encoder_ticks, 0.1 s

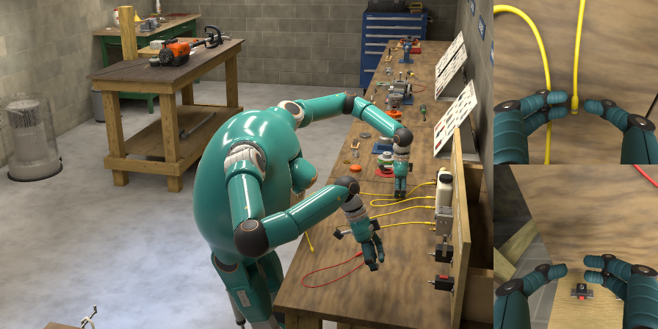R joints 37 78 -17 129 64 -91 -39, 438 -346 105, 41 -10 -90, 2 99 -10, 21, tips 0 -20 129, 12 18 130, -12 18 130. L joints 72 76 -70 103 87 -77 -40, 456 327 8, 0 0 -100, -12 99 0, 20, tips 0 19 129, 12 -19 131, -12 -18 130. Torso joints 471. Base. Camera 520 -1679 954, -30 88 -38, 95 31 -3
2472,2931,1851,3511,2771,1008,1603,21,0,-20,129,12,18,130,-12,18,130,2869,2912,1254,3215,3040,1173,1596,20,0,19,129,12,-19,131,-12,-18,130,471,0,0,2048

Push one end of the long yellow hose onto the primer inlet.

2472,2931,1851,3511,2771,1008,1603,21,0,-20,129,12,18,130,-12,18,130,2859,2906,1251,3210,3030,1183,1595,20,0,20,130,12,-18,131,-12,-18,131,471,0,0,2048
